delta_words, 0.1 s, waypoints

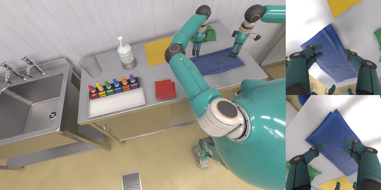R 439 677 661, -1 100 5, -43 4 -90, 55, tips 0 -37 145, 12 35 146, -12 35 147. L 237 675 705, 2 100 -7, 43 6 90, 54, tips 0 36 146, 12 -35 146, -12 -35 147. Base. Camera 1665, -15 85 51, 98 18 0

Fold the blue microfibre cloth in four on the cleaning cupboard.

R left 6 near 11 cw 5 tipleft 1 close 1t500500500i500500500m500500500 L right 5 cw 5 open 1t500500500i500500500m500500500 B500500500
